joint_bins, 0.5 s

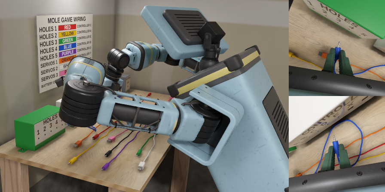R joints 140 10 -98 84 94 -76 85, 573 32 78, 27 13 -96, -16 -97 -17, 12. L joints 141 50 -98 111 -94 90 -95, 536 261 76, 26 12 -96, 42 -91 0, 12. Torso joints 316. Base. Camera -160 1042 506, 45 -84 -30, -87 -48 6

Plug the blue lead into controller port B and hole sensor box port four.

116 105 135 103 129 143 74 0 121 133 130 125 126 112 73 0 129 128 128 128
